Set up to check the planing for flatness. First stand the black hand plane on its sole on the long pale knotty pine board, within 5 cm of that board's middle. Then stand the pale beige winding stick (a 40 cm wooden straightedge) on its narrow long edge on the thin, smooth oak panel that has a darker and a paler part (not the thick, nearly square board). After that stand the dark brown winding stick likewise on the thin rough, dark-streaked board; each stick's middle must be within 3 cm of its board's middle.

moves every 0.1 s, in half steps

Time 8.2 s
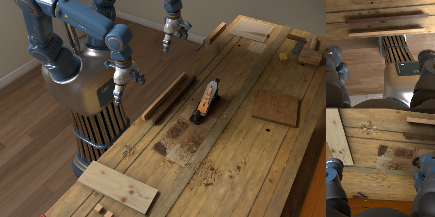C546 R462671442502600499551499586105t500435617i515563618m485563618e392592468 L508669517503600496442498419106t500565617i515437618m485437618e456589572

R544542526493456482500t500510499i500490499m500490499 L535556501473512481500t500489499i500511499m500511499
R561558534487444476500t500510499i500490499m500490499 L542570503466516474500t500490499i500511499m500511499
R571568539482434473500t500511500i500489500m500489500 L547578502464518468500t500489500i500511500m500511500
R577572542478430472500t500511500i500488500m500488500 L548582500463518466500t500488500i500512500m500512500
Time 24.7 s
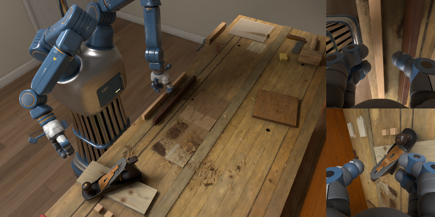C546 R407698392549566443457575549048t500464616i515534617m485534617e423615466 L492736513516599502582488444032t500528616i515474617m485473617e476613546

L498540501
L498536501
L500530500
L500522500
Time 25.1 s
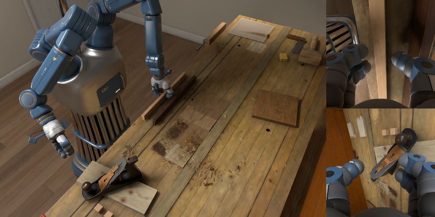C546 R407698392549566443457575549048t500464616i515534617m485534617e423615466 L492743513516599502582488444032t500528616i515474617m485473617e477618541

L498512501
hold
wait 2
Lt500497500i500503500m500503500
Lt500495500i500505500m500505500
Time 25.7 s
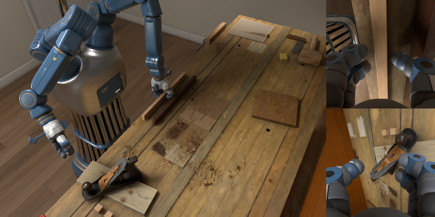C546 R407698392549566443457575549048t500464616i515534617m485534617e423615466 L492745513516599502582488444031t500528616i515474617m485474617e477619540

Li500505500
Lt500495500i500505500m500505500
Lt500495500i500505500m500505500
L500500500t500495500i500505500m500505500
